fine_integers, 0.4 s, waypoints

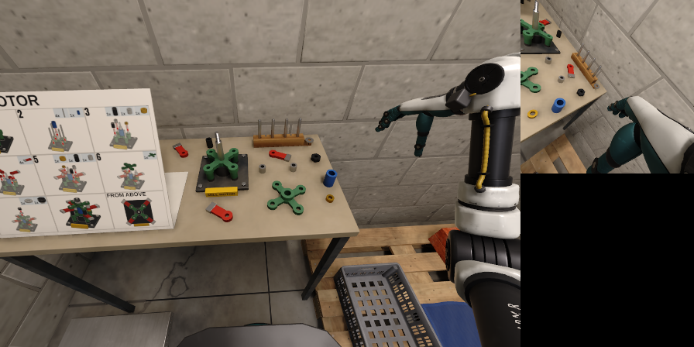R 550 -390 191, 2 1 -100, 91 42 2, 96, tips 15 -12 123, 21 106 124, 4 106 125, -13 107 122, -28 104 102. Base. Camera 125 -8 518, 69 -3 -72, -4 -100 0
55026,-39046,19123,16875,26351,268,9600,1495,-1203,12307,2110,10564,12424,395,10632,12533,-1255,10668,12163,-2815,10436,10223,0,0,0

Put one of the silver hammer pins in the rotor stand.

55885,-37946,17455,16477,26747,19,9600,1492,-1200,12307,2112,10562,12425,393,10631,12533,-1256,10666,12164,-2816,10434,10224,-1,-2,0
